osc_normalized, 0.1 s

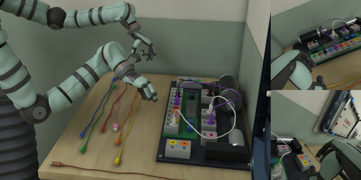R 500 -337 977, 40 -26 -88, 7 -95 31, 16, tips 14 20 91, 14 59 92, 5 36 62. L 592 -21 997, -27 -32 -91, -93 33 16, 15, tips 14 -20 91, 14 -60 91, 6 -36 62. Base. Camera 69 -1314 1484, 33 86 -40, 93 -35 1

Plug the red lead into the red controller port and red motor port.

[-0.054, 0.048, -0.026, -0.025, 0.086, 0.067, 0.61, 0.000, 0.000, 0.000, 0.000, 0.000, 0.000, 0.000, 0.000, 0.000, 0.013, 0.094, -0.035, 0.065, -0.052, -0.024, 0.62, 0.000, 0.000, 0.000, 0.000, 0.000, 0.000, 0.000, 0.000, 0.000, 0.000, 0.000, 0.000]
